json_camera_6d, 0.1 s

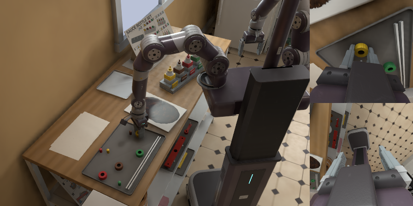R 511 -273 1622, 0 73 68, 99 -8 9, 94. L -79 149 1513, -1 74 67, 48 59 -65, 37. Base. Camera 1165, 0 -73 -68
{"right": {"position": [0.511, -0.273, 1.622], "rotation": [-0.119, -0.676, 0.727, 0.993, -0.079, 0.089], "gripper": 0.094}, "left": {"position": [-0.079, 0.149, 1.513], "rotation": [0.875, -0.319, 0.365, 0.484, 0.591, -0.645], "gripper": 0.037}, "base": [0.000, 0.000, 0.000]}

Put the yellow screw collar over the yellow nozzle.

{"right": {"position": [0.511, -0.273, 1.623], "rotation": [-0.119, -0.676, 0.727, 0.993, -0.079, 0.089], "gripper": 0.094}, "left": {"position": [-0.080, 0.151, 1.515], "rotation": [0.873, -0.323, 0.365, 0.487, 0.591, -0.643], "gripper": 0.052}, "base": [0.000, 0.000, 0.000]}
